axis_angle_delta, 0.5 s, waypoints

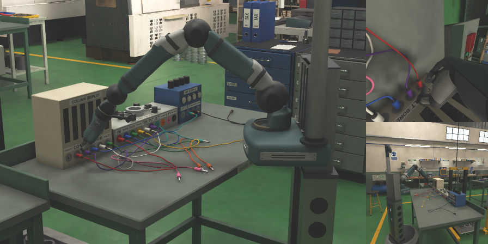R 720 -49 86, 36 -61 -71, 47 78 -42, 13, tips 17 27 106, 17 67 108, 6 43 74. Base. Camera 295 1942 767, 4 -96 -28, -100 -4 0

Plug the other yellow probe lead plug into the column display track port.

position: -9.8 -16.2 0.2; rotation: 0.10 -0.20 -0.98 20.0; gripper: 1.2; thumb: 0.0 0.0 0.0; index: 0.0 0.0 0.0; middle: 0.0 0.0 -0.1
base: 0.0 0.0 0.0
